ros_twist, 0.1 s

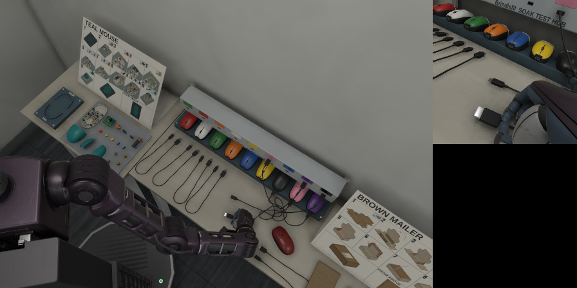R 48 -540 -2, 24 33 -91, 80 -61 0, 0, tips 15 35 91, 16 42 92, 5 37 56, -8 34 51, -18 34 46. Base. Camera -248 -398 1293, 43 -9 -90, -16 -99 2

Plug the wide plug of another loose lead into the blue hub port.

twist: {linear: {x: 0.000, y: 0.000, z: 0.000}, angular: {x: 0.00, y: 0.00, z: 0.00}}
gripper: {position: 0.000}
thumb: {thumb_x: 0.000, thumb_y: 0.000, thumb_z: 0.000}
index: {index_x: 0.000, index_y: 0.000, index_z: 0.000}
middle: {middle_x: 0.000, middle_y: 0.000, middle_z: 0.000}
ring: {ring_x: 0.000, ring_y: 0.000, ring_z: 0.000}
little: {little_x: 0.000, little_y: 0.000, little_z: 0.000}
cmd_vel: {linear: {x: 0.000, y: 0.000}, angular: {z: 0.00}}
